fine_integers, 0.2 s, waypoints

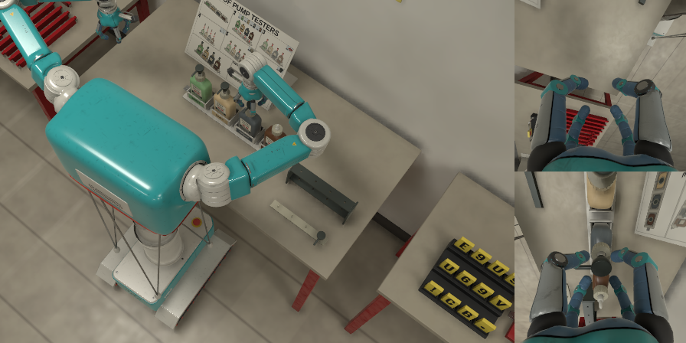R 423 -148 207, 1 0 -100, 65 -76 1, 44, tips 0 -29 123, 29 0 123, 0 29 123, -28 0 123. L 352 362 278, -1 1 -100, -49 -87 0, 50, tips 0 31 123, 31 0 123, 0 -32 123, -32 0 123. Base. Camera -433 -655 1796, 37 20 -91, 55 -83 4
42265,-14810,20699,29429,10896,145,4425,0,-2879,12320,2876,0,12295,0,2886,12346,-2845,0,12312,35157,36171,27760,-30364,7946,200,4976,0,3134,12314,3127,0,12309,0,-3181,12288,-3152,0,12333,0,0,0

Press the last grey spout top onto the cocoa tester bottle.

41741,-16021,22777,29428,10891,166,4448,0,-2862,12320,2827,0,12279,0,2922,12367,-2881,0,12321,35131,36171,27764,-30363,7946,198,4977,0,3154,12309,3137,0,12303,0,-3124,12278,-3218,0,12325,-18,-1,1
